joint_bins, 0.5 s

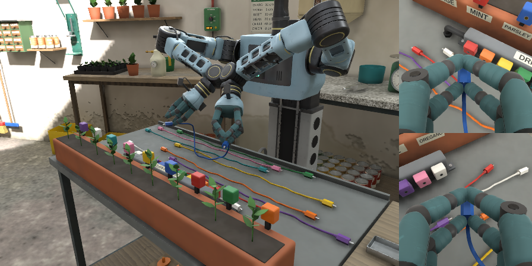R joints 108 31 -116 129 -129 99 39, 470 -162 144, 66 -40 -64, -51 -86 1, 0, tips 19 -3 130, 19 5 132, -19 10 131, -19 -6 131. L joints 119 19 -124 115 -115 86 38, 515 131 159, 64 40 -66, 52 -85 -1, 0, tips 19 2 129, 19 -7 131, -19 -10 130, -19 6 130. Torso joints 650. Base. Camera 1146 689 478, -65 -68 -34, -72 70 -3

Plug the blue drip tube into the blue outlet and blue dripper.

115 94 128 95 102 82 91 0 128 128 128 128 128 128 128 128 128 128 128 128 125 142 119 110 99 65 68 0 128 128 128 128 128 128 128 128 128 128 128 128 128 128 128 128
